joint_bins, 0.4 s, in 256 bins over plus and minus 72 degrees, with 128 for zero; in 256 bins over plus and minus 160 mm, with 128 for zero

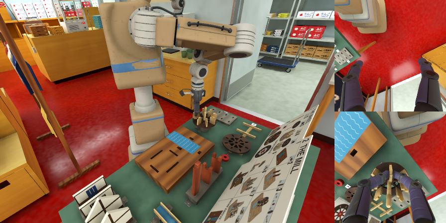R joints 83 18 -116 120 -68 -20 116, 250 -168 102, 0 0 -100, 27 96 0, 0, tips 0 -8 145, 0 9 145. L joints 142 45 -127 124 -73 30 73, 318 317 363, 0 0 -100, -1 100 0, 126, tips 0 75 146, 0 -74 147. Torso joints 620. Base. Camera -70 -834 597, 20 81 -55, 96 -27 -4

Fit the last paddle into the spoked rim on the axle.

126 128 127 126 129 126 126 0 128 128 128 128 128 128 128 128 128 128 128 128 128 255 128 128 128 128 128 128 128 128 128 128
